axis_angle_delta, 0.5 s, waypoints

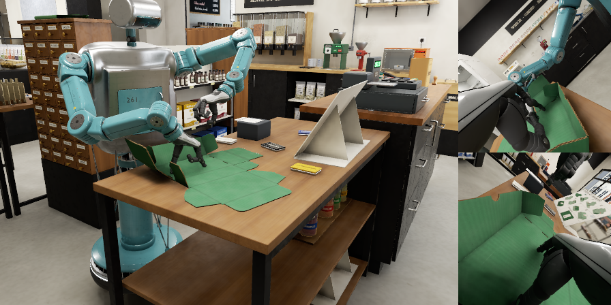R 550 -39 12, 1 -1 -100, 9 100 -1, 75, tips 15 -14 121, 15 107 123, 6 44 74. L 463 85 132, 8 -37 -92, -18 91 -38, 26, tips 16 -18 106, 16 -75 108, 6 -44 74. Base. Camera 1520 -668 425, -73 61 -30, 64 77 0

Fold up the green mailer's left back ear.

right position: 0.0 0.0 -2.0; rotation: 0.86 0.50 0.12 1.0; gripper: 6.0; thumb: -0.3 0.8 0.1; index: 0.0 0.3 -0.2; middle: 0.0 0.0 0.0
left position: 7.9 5.3 -2.4; rotation: 0.51 0.01 0.86 20.7; gripper: 2.6; thumb: 0.0 0.0 0.0; index: 0.0 0.0 0.0; middle: 0.0 0.0 0.0
base: 0.0 0.0 0.0
